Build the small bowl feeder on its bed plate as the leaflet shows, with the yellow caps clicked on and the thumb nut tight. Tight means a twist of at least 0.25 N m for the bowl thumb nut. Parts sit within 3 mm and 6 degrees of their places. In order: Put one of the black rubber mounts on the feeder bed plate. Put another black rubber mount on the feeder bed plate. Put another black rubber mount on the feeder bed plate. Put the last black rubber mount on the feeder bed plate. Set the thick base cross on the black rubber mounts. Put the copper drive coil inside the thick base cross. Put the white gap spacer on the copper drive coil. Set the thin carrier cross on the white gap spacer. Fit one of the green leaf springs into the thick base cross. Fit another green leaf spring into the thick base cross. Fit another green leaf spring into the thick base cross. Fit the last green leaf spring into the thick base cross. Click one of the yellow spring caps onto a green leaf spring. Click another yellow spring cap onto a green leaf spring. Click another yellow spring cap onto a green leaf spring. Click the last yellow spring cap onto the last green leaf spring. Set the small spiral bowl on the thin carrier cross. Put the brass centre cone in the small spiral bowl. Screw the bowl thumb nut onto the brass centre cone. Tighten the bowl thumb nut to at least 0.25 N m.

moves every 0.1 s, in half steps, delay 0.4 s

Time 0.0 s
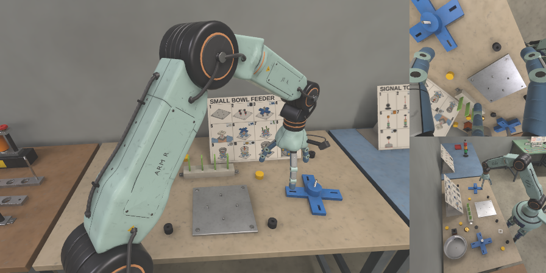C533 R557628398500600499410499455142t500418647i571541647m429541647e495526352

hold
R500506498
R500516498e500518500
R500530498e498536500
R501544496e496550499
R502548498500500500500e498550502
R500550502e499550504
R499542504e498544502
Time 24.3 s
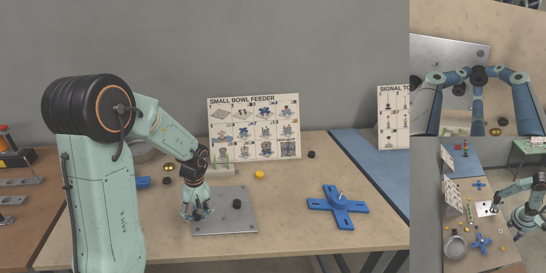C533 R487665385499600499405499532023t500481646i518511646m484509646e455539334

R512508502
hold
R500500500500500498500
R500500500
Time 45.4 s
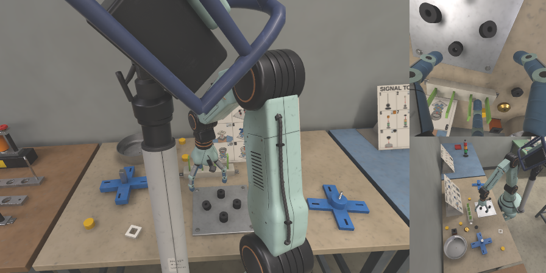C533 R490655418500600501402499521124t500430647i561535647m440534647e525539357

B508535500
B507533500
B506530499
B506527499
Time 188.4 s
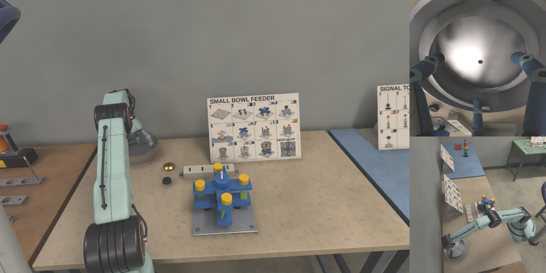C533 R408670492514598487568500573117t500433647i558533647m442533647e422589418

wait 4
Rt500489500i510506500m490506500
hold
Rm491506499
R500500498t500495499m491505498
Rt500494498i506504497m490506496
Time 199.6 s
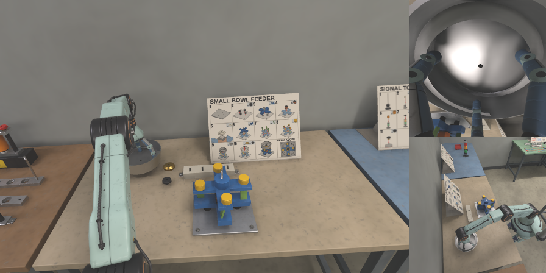C533 R416665467514598488568500573129t500428647i564537648m436535648e430588392

hold
R500476500
R500448498
R500416498t500481494m459520473
R500396498
R500386498t500481493m460519472
R507388497500498500500m461518472
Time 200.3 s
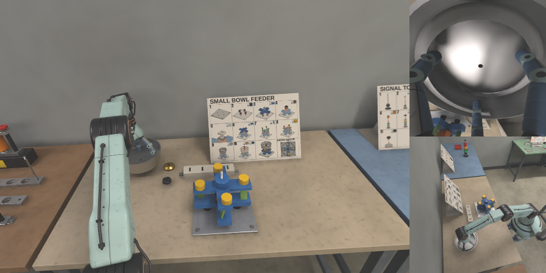C533 R416662467514598487568500573129t500428647i564537648m436535649e430587392

R522394490500490500500i540517473m462518473
R544402481500484502500t500480493m462518474
R568422471501474504500t500479492m462517474
R588450462501466504500
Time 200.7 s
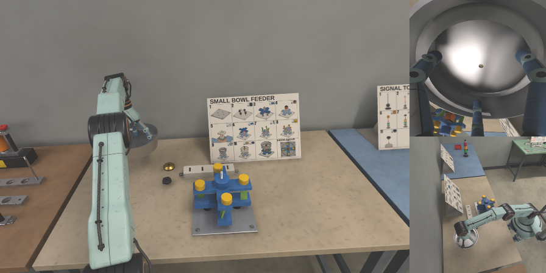C533 R417640467514598488568500573130t500429648i564537648m436536649e430584390

R599474456502462502500m462516475
R603488455502458502500m461517475
R603494455502458502500
R603494457502460502500i538518473
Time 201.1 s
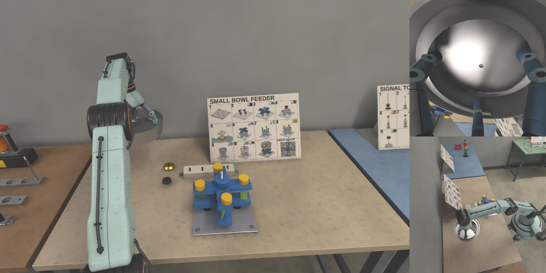C533 R428622463513599491555501583129t500429648i566537648m437537649e435575386

R603494455502460500500m460517474
R603494455502458500500
R601494452500458500500m459518474
R602494450500458498500i538519473m459518474
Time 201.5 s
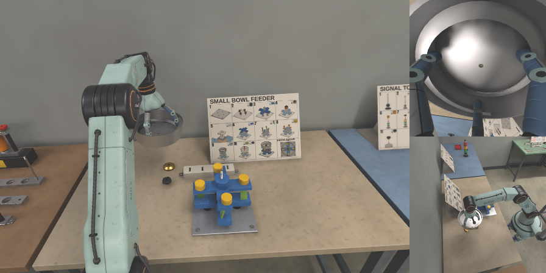C533 R450620453513599496527500596129t500429648i566537648m438536648e445556370

R598494448502458498500m458519473
R595494441502456498500
R589494432501456496500
R582494425501456494500
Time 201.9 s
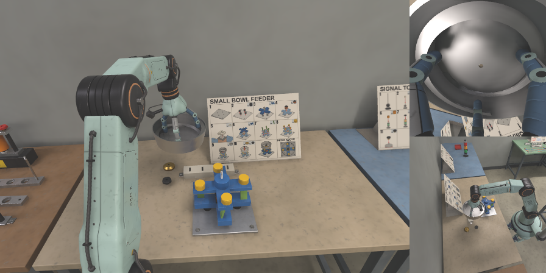C533 R473620443513599501495500600129t500429648i565537648m438536648e452547358

R569494414501456494500
R557494406501458496500i539517473
R545494400501460496500
R535496404499464494500t500478492
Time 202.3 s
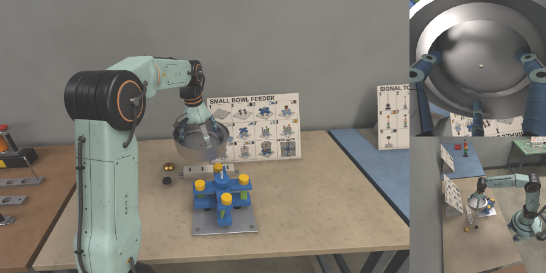C533 R493620429513599507462498592129t500429648i565538648m436537648e455541346

R522504431499474496500
R513510458498484498500
R507506481
hold
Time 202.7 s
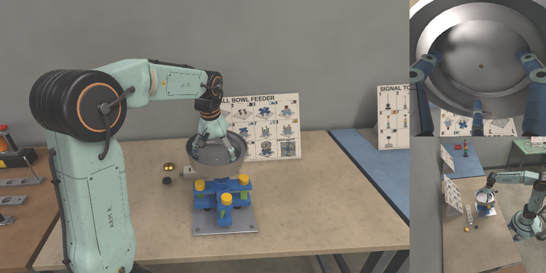C533 R504620409512598513434498576130t500429648i565538648m436536648e451536332

R498496500
hold
hold
R501498504
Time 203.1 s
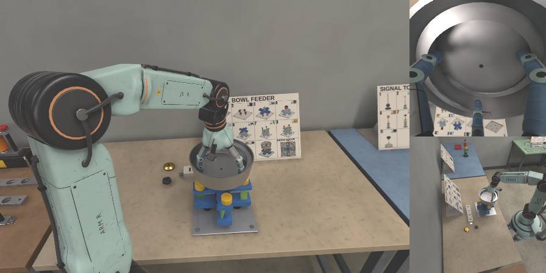C533 R507622400512598514427499568130t500429648i565538648m436536648e447535326

R501502506500498500500
R503506509i540517473
R501506506500498500500
R501504504
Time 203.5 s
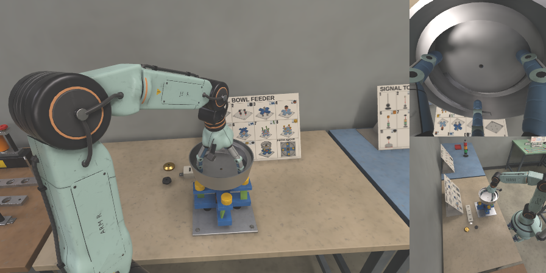C533 R507622400512598514427500568130t500429648i565538648m436536648e447535326

R500504502i539516473
Ri538516473
R500498502
Ri538516474
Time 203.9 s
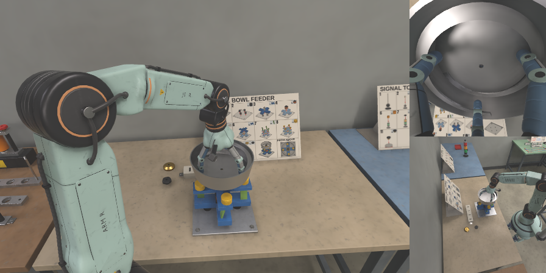C533 R507624402512598514426500567130t500429648i565538648m437537649e449536328

R502498502
R500498500
R498498498i538515475
R498498498
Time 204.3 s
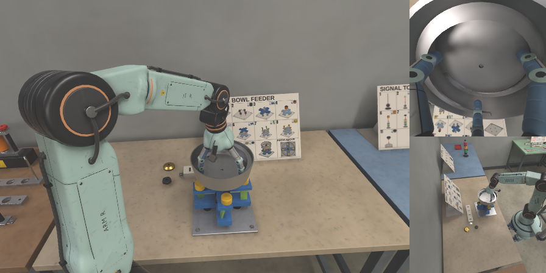C533 R507625403512598514426500567130t500429648i565538648m437536649e449536328

hold
R500496500i537515475
hold
R500498500
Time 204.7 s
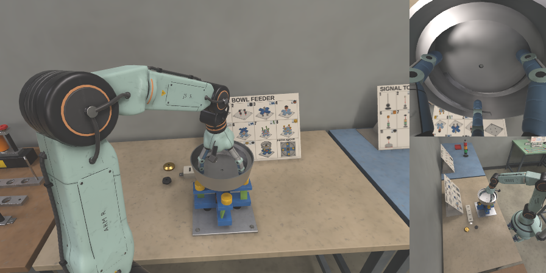C533 R507626403512598514426500567130t500429648i565538648m437536649e449536329

R500512500
R500528500
R500532498
R498530498i538516475
R498516500
hold
Ri539516474
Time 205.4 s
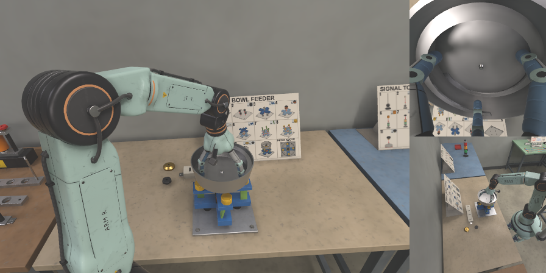C533 R507629403512598514426500567129t500429648i564537648m436537649e450536330

hold
R500500498500500500500t500492497i518506490m480509489
Rt500507499i498498498m500499497
Rt500509499i493496499m505497498
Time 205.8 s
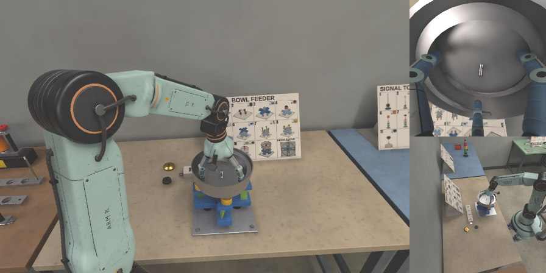C533 R507633403512598514426500567129t500429648i564537648m436537649e451536331

R500498500t500509499i490494500m509495499
Rt500506500i488494500m511494500
Rt500504500i489494500m511494500
Rt500504500i489494500m511494500
Rt500504500i489494500m511494500
